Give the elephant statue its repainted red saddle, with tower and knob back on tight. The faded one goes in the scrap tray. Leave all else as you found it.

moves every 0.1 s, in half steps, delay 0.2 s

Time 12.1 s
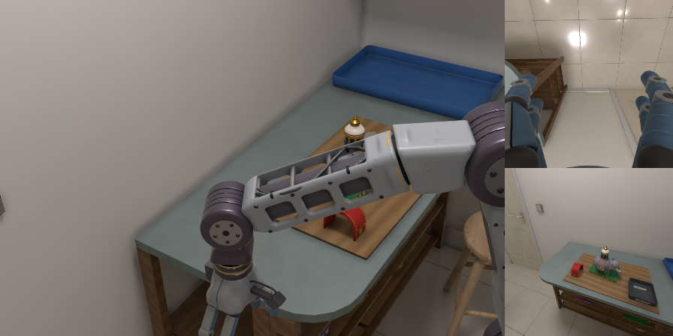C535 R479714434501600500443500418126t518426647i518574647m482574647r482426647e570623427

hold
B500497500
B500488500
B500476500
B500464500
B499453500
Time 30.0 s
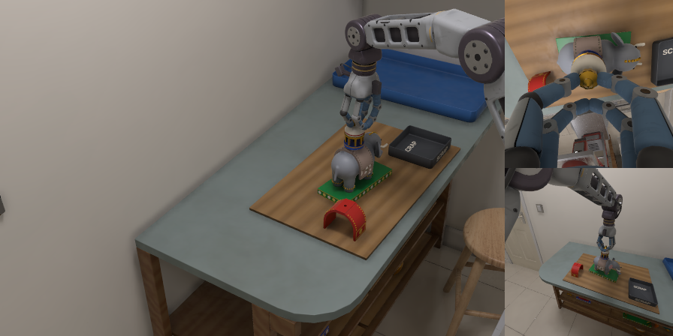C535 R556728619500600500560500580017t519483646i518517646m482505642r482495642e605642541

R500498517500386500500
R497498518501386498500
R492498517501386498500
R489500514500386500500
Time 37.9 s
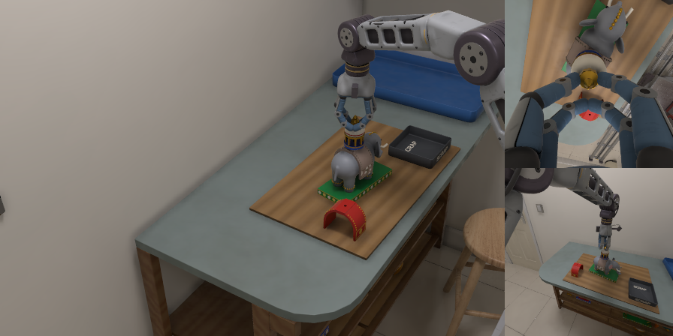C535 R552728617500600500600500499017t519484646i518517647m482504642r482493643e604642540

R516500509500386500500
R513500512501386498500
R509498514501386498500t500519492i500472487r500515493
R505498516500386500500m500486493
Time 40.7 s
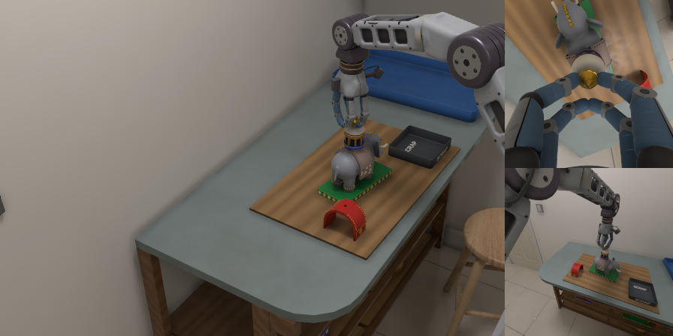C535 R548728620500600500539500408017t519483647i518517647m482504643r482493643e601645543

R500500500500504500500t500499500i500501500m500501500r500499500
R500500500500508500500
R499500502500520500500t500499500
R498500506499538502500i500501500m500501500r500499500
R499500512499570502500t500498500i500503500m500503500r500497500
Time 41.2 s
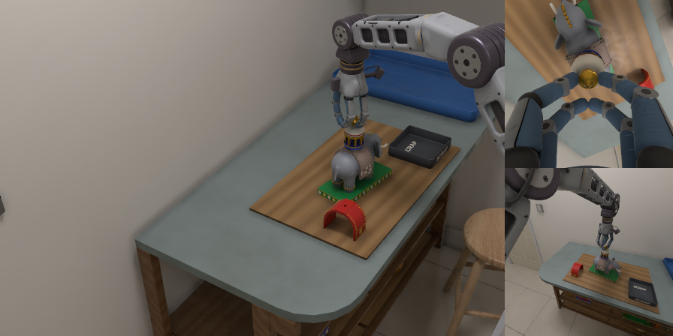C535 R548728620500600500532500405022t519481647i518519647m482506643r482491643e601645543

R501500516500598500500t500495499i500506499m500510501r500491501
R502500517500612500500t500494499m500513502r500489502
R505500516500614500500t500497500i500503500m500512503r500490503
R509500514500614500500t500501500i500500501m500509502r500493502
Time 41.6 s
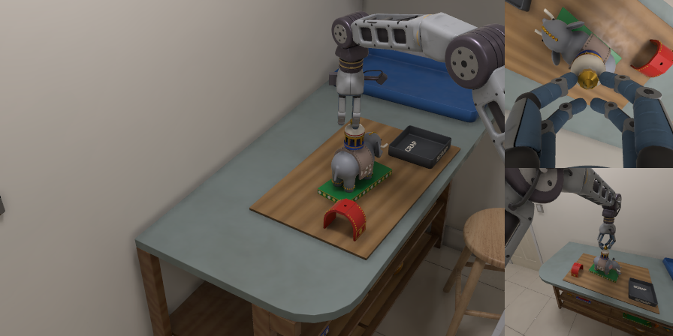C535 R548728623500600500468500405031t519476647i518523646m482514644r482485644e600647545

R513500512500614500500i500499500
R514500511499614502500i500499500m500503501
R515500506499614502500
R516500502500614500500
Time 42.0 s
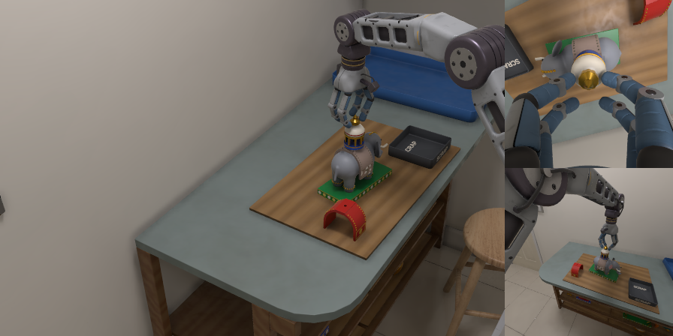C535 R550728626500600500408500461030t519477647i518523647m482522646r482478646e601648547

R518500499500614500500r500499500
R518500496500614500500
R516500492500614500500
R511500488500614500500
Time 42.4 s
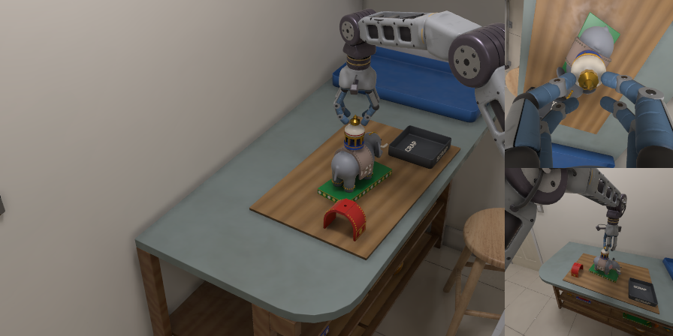C535 R554728626500600500409500542030t519477647i518523647m482523647r482477646e603646546

R510500487500614500500
R508500486500614500500
R505500484499614502500
R502498481499614502500
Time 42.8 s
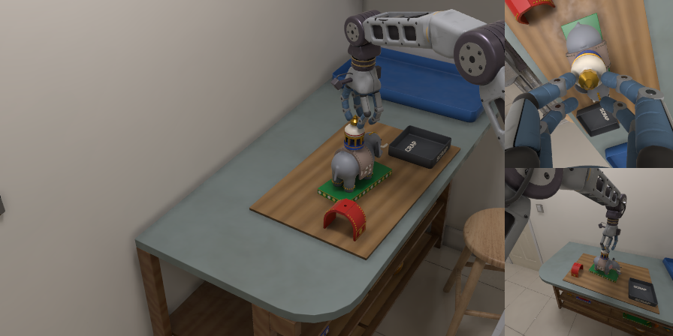C535 R556728623501600500471500596030t519477647i518523647m482523647r482477646e604644544

R497500480500614500500
R492500484500614500500
R490500487500614500500
R488500489500614500500
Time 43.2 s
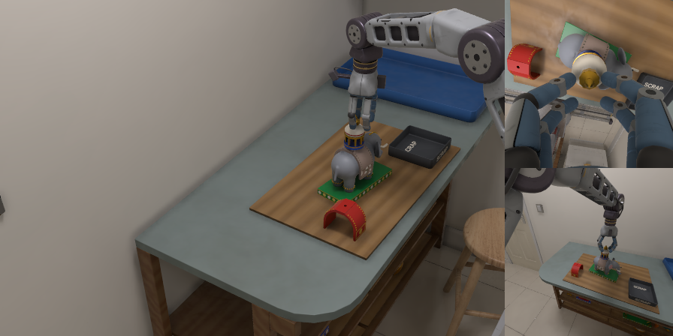C535 R556728619500600500552500585030t519477647i518523647m482523647r482477646e605642541

R486500489500614500500
R485500494500614500500
R482500497500614500500
R482500501500614500500
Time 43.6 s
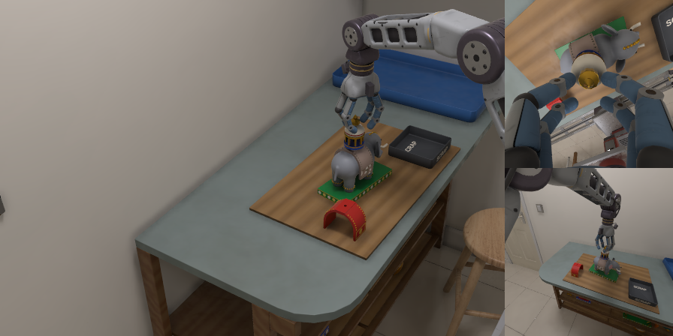C535 R553728617500600500598500518030t519477647i518523647m482523647r482477646e604642540

R484500505502612501500
R488500506499592502500
R491500506499566502500
R496500505500536500500
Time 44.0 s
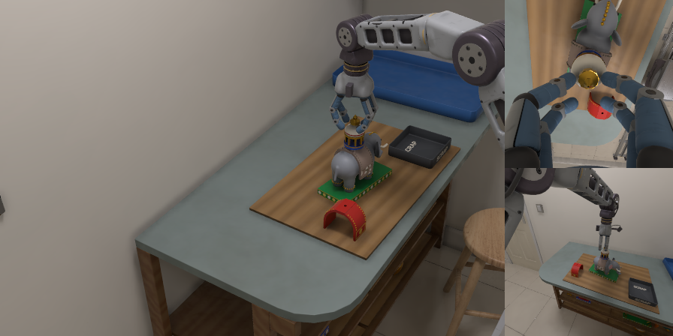C535 R549728618500600500583500444030t519477647i518523647m482523647r482477646e602643541

hold
hold
hold
Rt500503500i500497500m500496500r500503500
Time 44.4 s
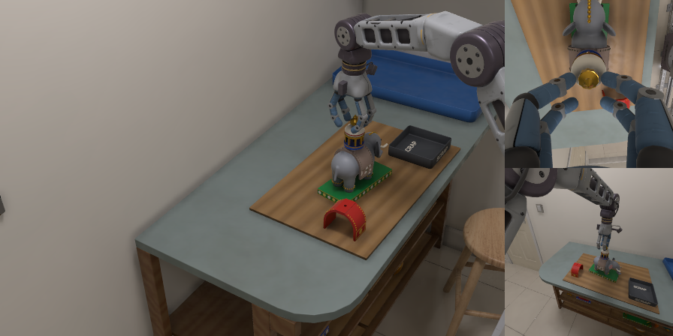C535 R549728619500600500573500431030t519477647i518523647m482523647r482477646e602644542

Rt500505500i500495500m500495500r500504500
R500502500t500505500i500495500m500495500
Rt500505500i500495500m500495500r500504500
Rt499500500i500499500m500495500r500504500
Rt500499500r500504501
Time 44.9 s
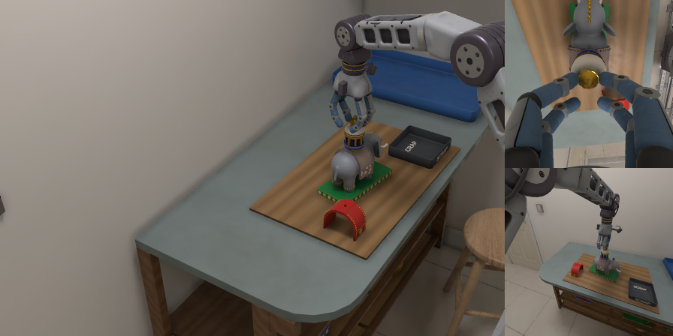C535 R549728619500600500573500431022t519481647i518519647m482518647r482481646e602644542

Rt500502499i500498499m500499499r500500501
Rt500510497i500487496m500490496r500509497
Rt500517494i500478491m500480491r500519491
Rt500521491i500471487m500475488r500525487
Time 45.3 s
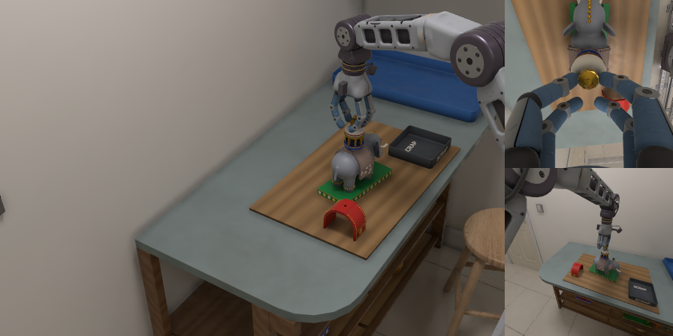C535 R549728619500600500573500432021t518482647i518519647m482513646r482484647e602644542

R501500498500488500500m500482490r500518490
R504498495500466500500t500521491i500471487
R509498494500436500500r500516492
R514500495500408500500
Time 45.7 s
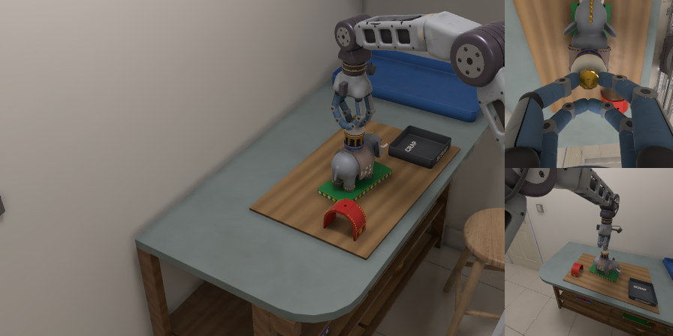C535 R549728618500600500580500440018t519483646i518517646m482504642r482493643e602643542

R515500496500392500500
R517500498501388498500
R518498503501386498500
R517498508500386500500
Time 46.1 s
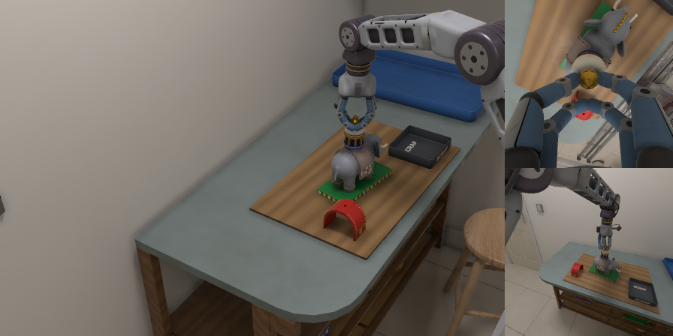C535 R552728617500600500600500510018t519484646i518517647m482504642r482493643e604642540

R516500509500386500500
R512500511500386500500
R509498514500386500500
R505498516500386500500t500519492i500472487m500486493
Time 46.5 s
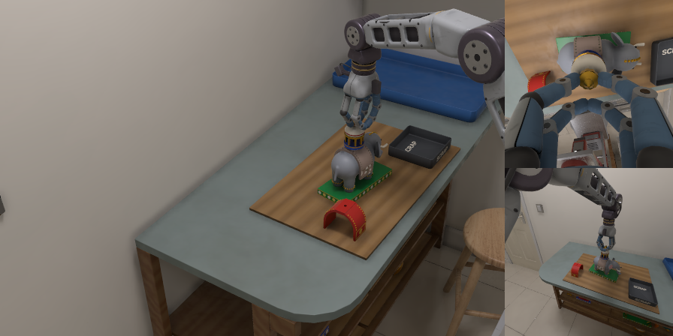C535 R555728619500600500559500581018t518484646i518517647m482504642r482493643e605642541

R502500517500386500500r500515493
R500500517500386500500
R495500516500388500500i500473488m500487493r500514493
R491498516500388500500t500518492i500474488r500513493
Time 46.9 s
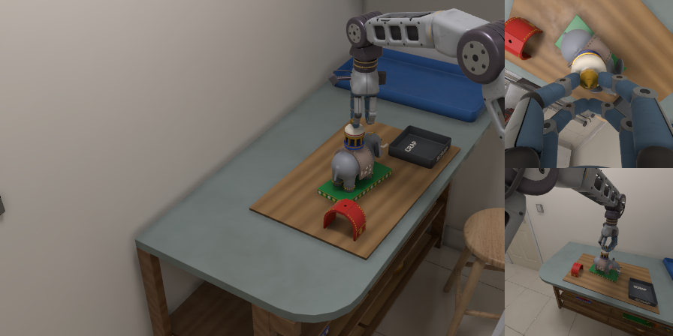C535 R556728623500600500480500598018t518483647i518517647m482504642r482493643e605644544

R488498513500386500500t500517493i500475489m500488494r500512494
R486500512502386501500i500476489m500489494
R484498508502386501500r500511494
R482498504501386498500t500517493m500489495r500511495
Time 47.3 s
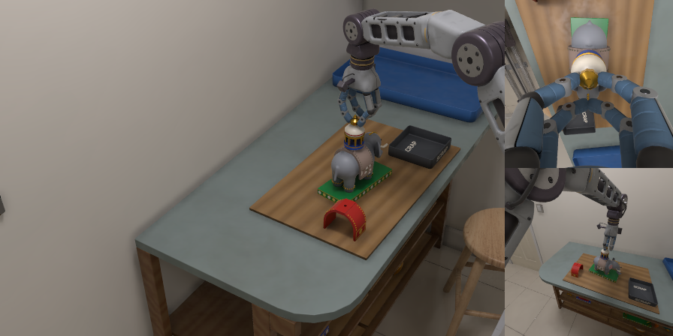C535 R554728626500600500414500551018t518483647i518517647m482504642r482493643e603646546

R482500501501386498500i500477490
R482500497500386500500t500516493m500490495
R483498492500386500500r500510495
R486498489500386500500
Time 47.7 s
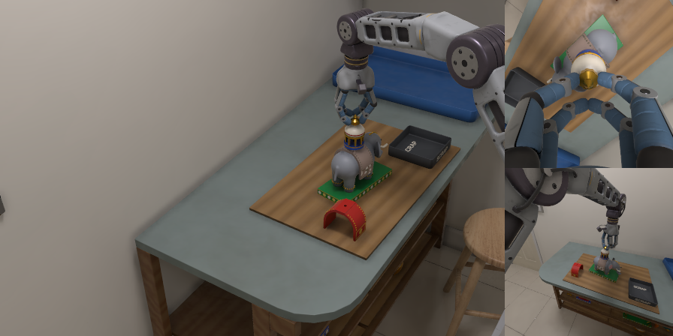C535 R551728626500600500405500470018t518483647i518517647m482504643r482493643e601648547

R487500488500386500500
R491500486500388500500
R493498482500388500500
R496498482501386498500
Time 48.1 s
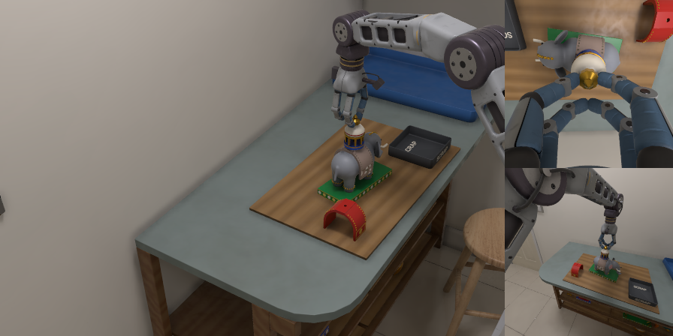C535 R548728624500600500459500409018t518483647i518517647m482504643r482493643e600647546

R500500483501398498500
R502500487500422500500
R503498492500450500500
R502500497500478500500
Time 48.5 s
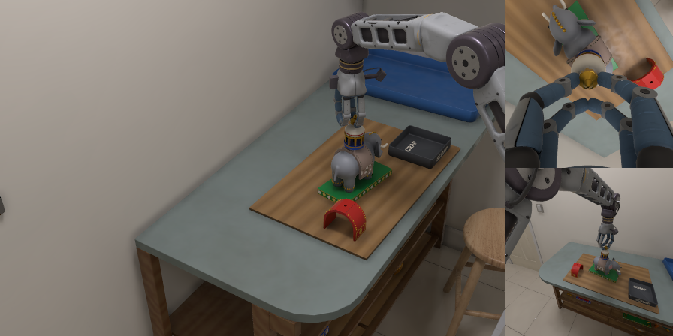C535 R548728620500600500529500404018t518483647i518517647m482504643r482493643e601645543

R500500500
hold
hold
Rt500509497i500488496m500495498r500506498
Rt500499500i500499500m500499500r500501500
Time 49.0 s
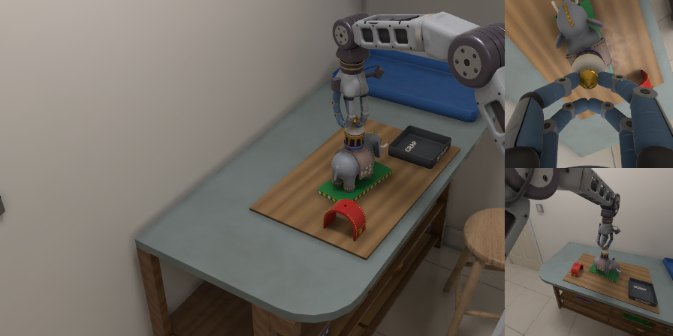C535 R548728620500600500539500408018t518483647i518517647m482504643r482493643e601645543

R500500500500502500500i500501500m500501500r500499500
R500500500500508500500t500499500
R498500503500522500500i500500499m500501500r500499500
R498500506500538500500t500499500i500501500m500501500r500499500
R499500512500566500500t500496499i500505499m500505500r500495500
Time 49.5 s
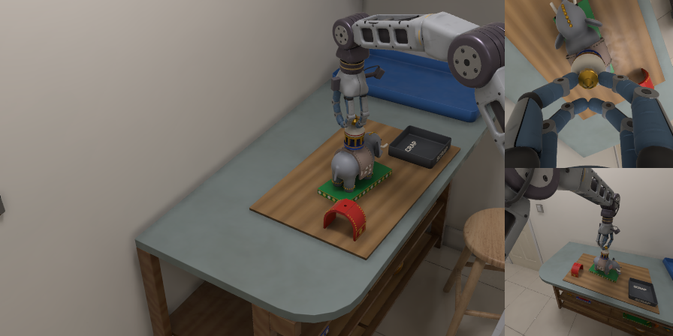C535 R547727620500600500531500405022t518481647i518519647m482506643r482491644e601645543

R499498514500590500500t500494499i500506500m500513502r500490501
R502500514499600502500t500496500i500504500m500514503r500489502
R506500515499602502500t500499500i500501500m500511502r500491502
R509500514500602500500t500501500m500507502r500494502
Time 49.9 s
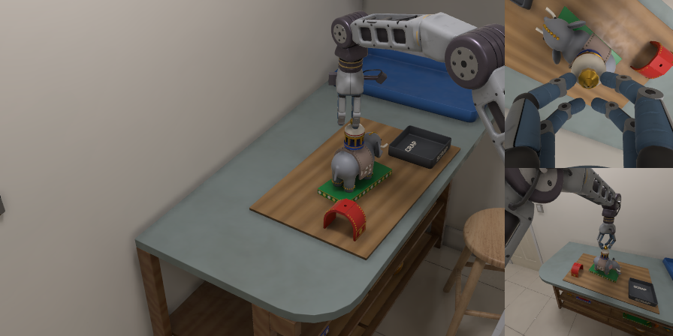C535 R547727623500600500473500404032t518476646i518524647m482516645r482483645e600647545

R509500512500602500500
R510500510500602500500t500501500
R514500508499602502500
R515500504499602502500
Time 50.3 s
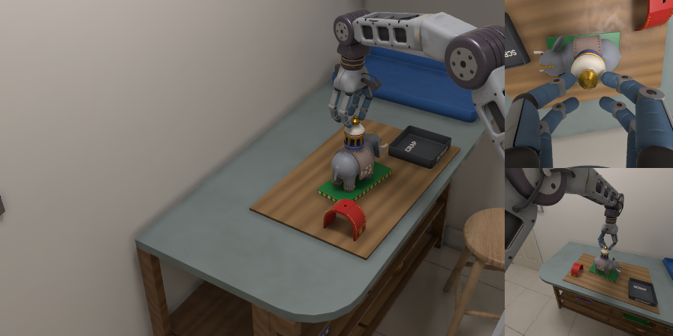C535 R550727626500600500414500448031t518477647i518524646m482522647r482478646e601648547

R516500502500600500500
R512502501500584500500
R510500500500564500500
R506498499500536500500
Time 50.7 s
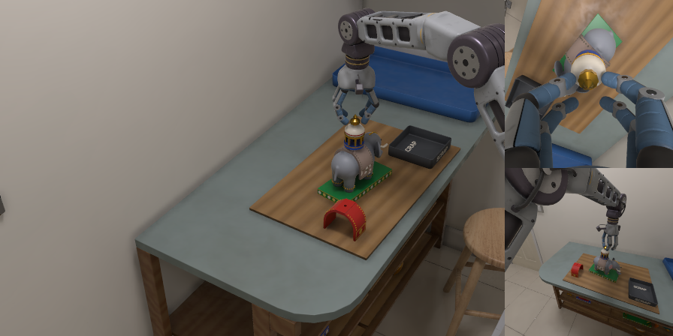C535 R553728626500600500401500516030t518477647i518524646m482522647r482478646e602647547

R501500498
hold
hold
Rt500502500i500499500m500498500r500501500
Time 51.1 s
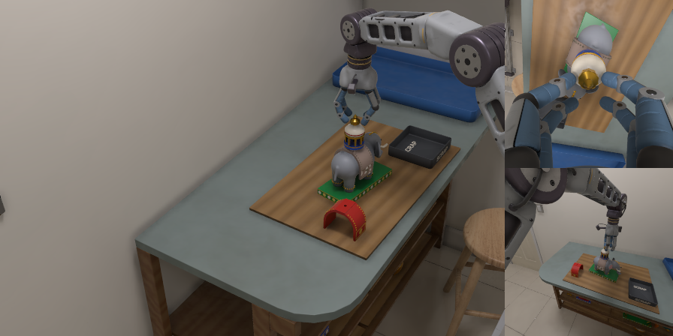C535 R553727626500600500405500531030t518477647i518524646m482522647r482478646e602647546

Rt500505500i500495500m500495500r500505500
hold
Rt500505500i500495500m500495500r500505500
Rt500500499i500495500m500495500r500505500
Rt500501500i500499500m500499500r500501500
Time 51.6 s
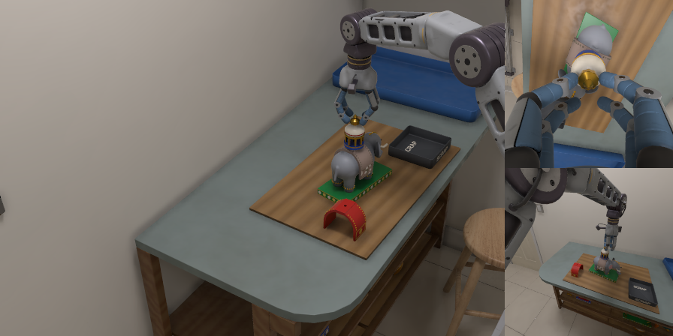C535 R553727626500600500405500531022t518481647i518520647m482518647r482482647e602646546

Rt500508497i500489496m500490496r500510496
Rt500516494i500479491m500481491r500519491
R500500500500496500500t500521491i500473487m500475487r500525487
R497500500500478500500m500482490r500517491
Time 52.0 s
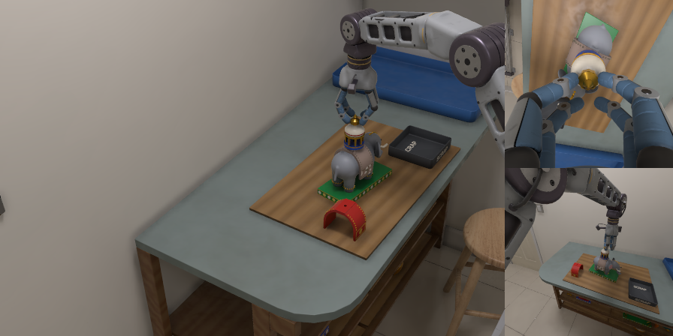C535 R553728626500600500405500531019t519482646i518518646m482508643r482492643e602647546

R493498502500454500500i500473487m500484492r500515492
R489498502500426500500i500472487
R486498499500408500500
R485498496500400500500
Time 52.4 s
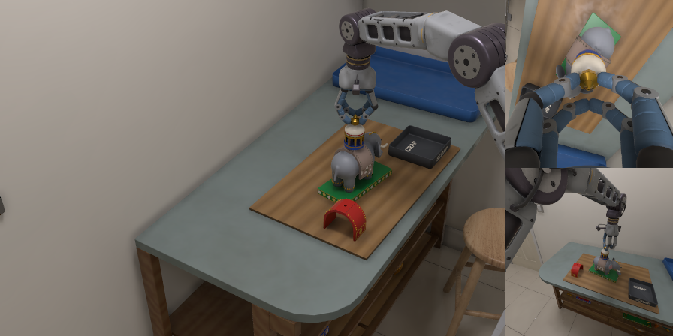C535 R552728626500600500400500499018t519483646i518517646m482505642r482494642e602647547

R485498494500400500500
R486498492500400500500
R488498489501398498500
R490498487501398498500
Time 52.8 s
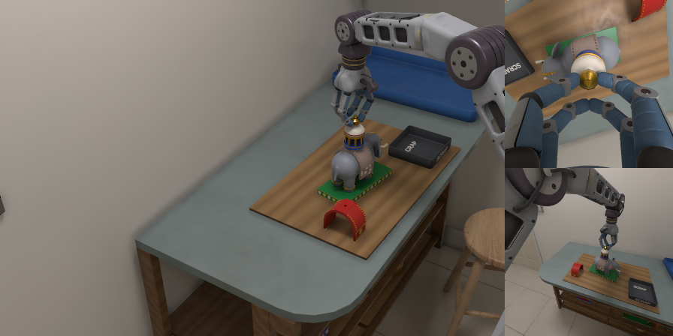C535 R549727625500600500426500433018t519483646i518517646m482505642r482494642e600648546

R494498485500398500500
R496498485500398500500
R499498484500402500500
R500500487501418498500
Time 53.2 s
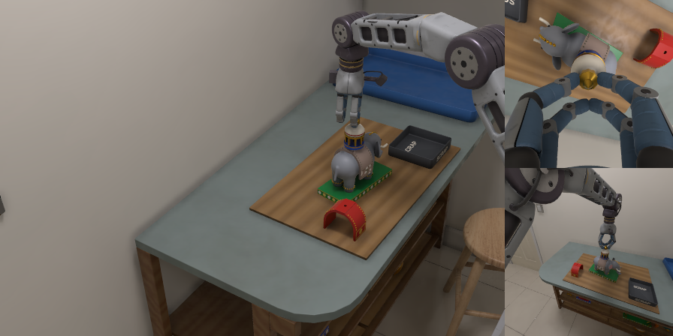C535 R547727622500600500492500400018t519483646i518517646m482505642r482494642e600646545

R502500491501438498500
R501496496500466500500
R500492497500488500500
Rt500514495i500481492m500492496r500508497
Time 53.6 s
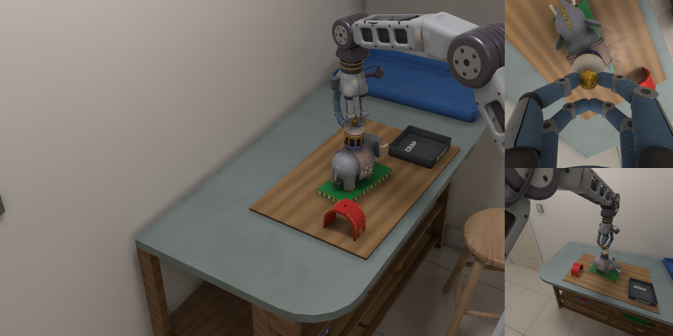C535 R548727620500600500538501407018t519483646i518517646m482505642r482494642e601645543

Rt500509497i500488496m500499500r500501500
hold
hold
R498482499m500497499
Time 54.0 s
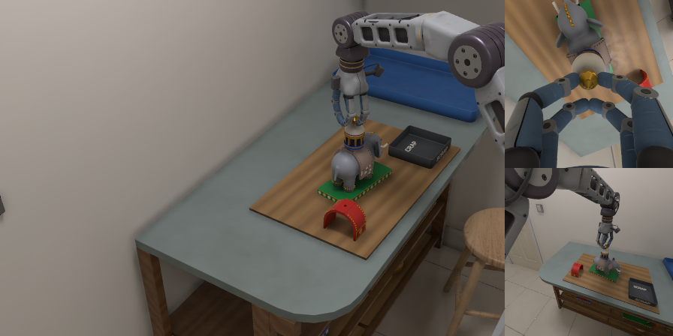C535 R548726620500600501539501408019t518482647i518518646m482506643r482493643e601645543

R495468496498502499500
R478470486500510500500
R457488478500520500500
R433512463500526500500t500512496i500484494m500494498r500506498
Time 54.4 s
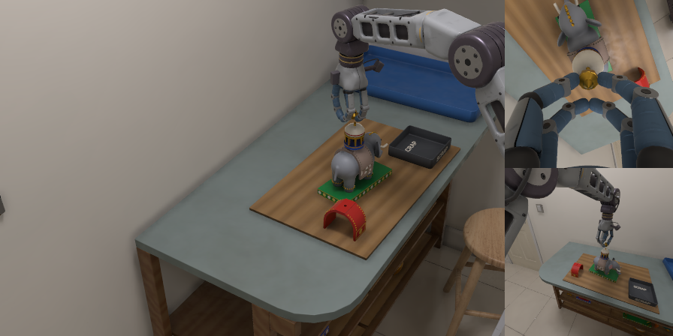C535 R546722619500600500536500407019t518482647i518518646m482506643r482493643e600644542

R416540455499530502500t500510496i500487495m500497498r500503499
R412562451499534502500
R418574456500534500500t500510497m500498499
R426586459500532500500
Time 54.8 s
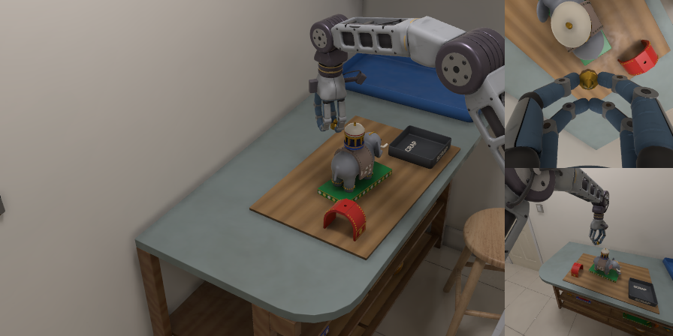C535 R529729610500600500515500401019t518483647i518518646m482506643r482493643e592648540

R433594463499532502500t500509497
R443602470499534502500t500512496i500484494m500494498r500505498
R451608476500534500500t500514494i500481492m500491496r500508496
R464612481500530500500t500515494i500478491m500489495r500511495
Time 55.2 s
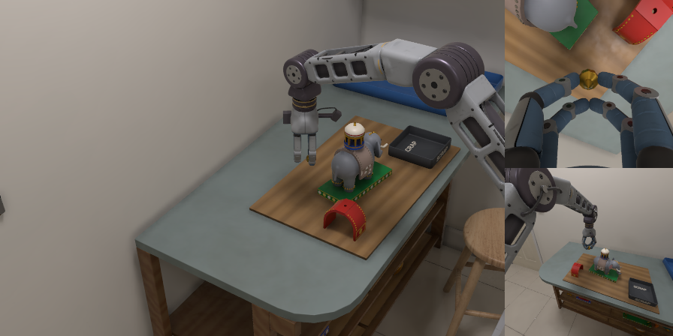C535 R515749602500600500490500400019t518483647i518518646m482506643r482493643e581656541

R475610486502524501500t500517492i500476489m500488493r500513493
R489594494502516501500t500518492i500474488m500486492r500515493
R494576498t500519491i500473487m500485491r500515492
R498550499499502502500i500472487r500516492
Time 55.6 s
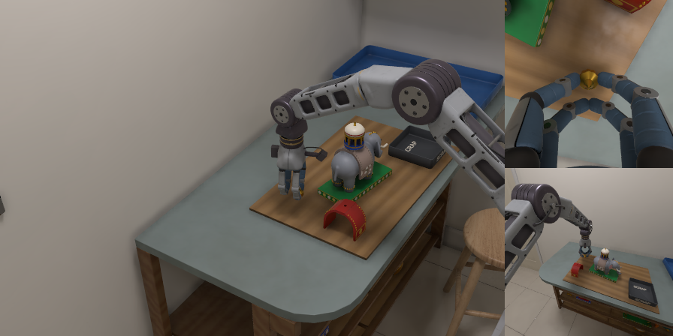C535 R509771599500600500472500404018t518484646i518518646m482505643r482494643e573666543

R500528500t500513495i500480492m500492496r500508496
R502510501t500508497i500487495m500499499r500502499
hold
Rt500509497i500485495m500496499r500503499
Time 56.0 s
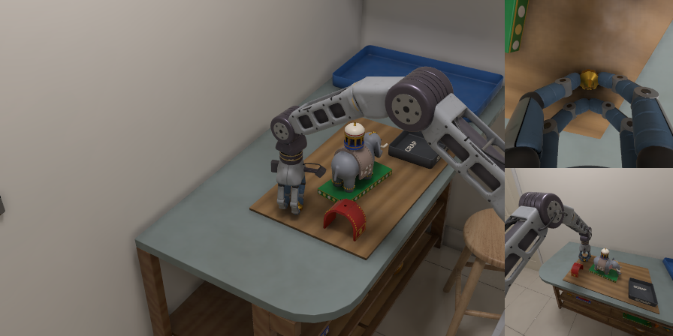C535 R509779599500600500471500404018t518483646i518518646m482506643r482494643e572669545

Rt500509497i500486495m500497499r500502499
Rt500508497i500489496r500503499
Rt500503499i500496499m500499499r500501499
R500500500t500499500i500501500m500501500r500500499
Rr500499500
Rt500499500i500501500m500501500r500499500
Rt500499500m500502500
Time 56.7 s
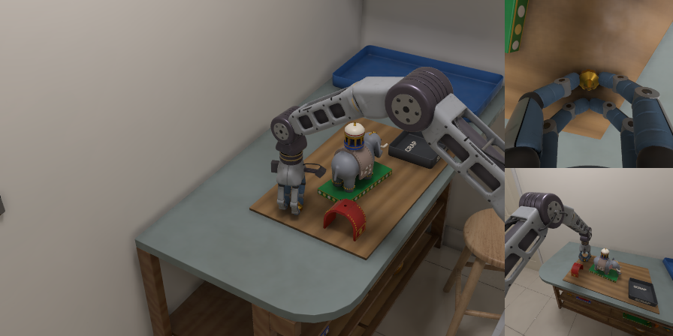C535 R509779599500600500471500404021t518482647i518519647m482507643r482493643e572669545

R500494500t500497500i500503500m500503500r500497501
R500470500t500493500i500507500m500511502r500489502
R500442500t500491500i500510500m500516503r500483503
R502410501500506500500t500489500i500511500m500519503r500481503
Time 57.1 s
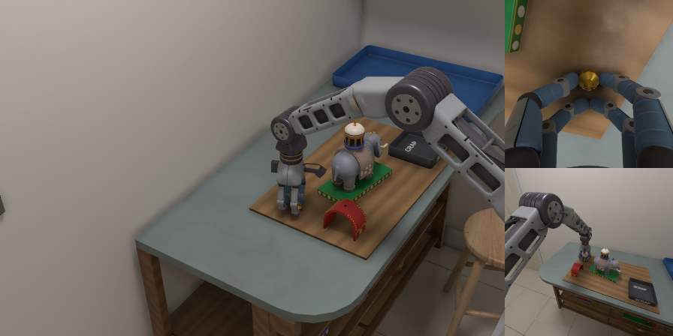C535 R509778599500600500471500404025t518480647i518521647m482510643r482491643e572668544

R506390502500514500500t500489500i500511500m500518502r500482502
R514374505500522500500t500491500i500510500m500514501r500486501
R520372510500528500500i500506500m500509500r500491500
R531372516500530500500i500502500m500505500r500495500
